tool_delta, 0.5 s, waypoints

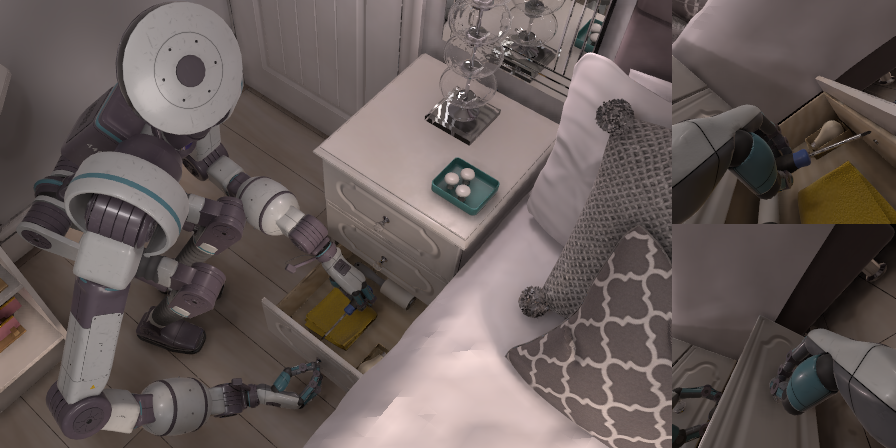R -114 1839 777, 66 -1 75, 74 21 -64, 0, tips 39 54 146, 32 67 153, 7 69 153. L 14 1754 946, 25 97 -7, -76 24 61, 25, tips 18 -34 153, 33 -77 154, 9 -81 154. Base. Camera 2018, -2 82 57, 100 3 0

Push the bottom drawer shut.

R497495512501501499501t487510496i498488495m501486493 L512477422511502503485t505463486i498516494m499518493 B500500500
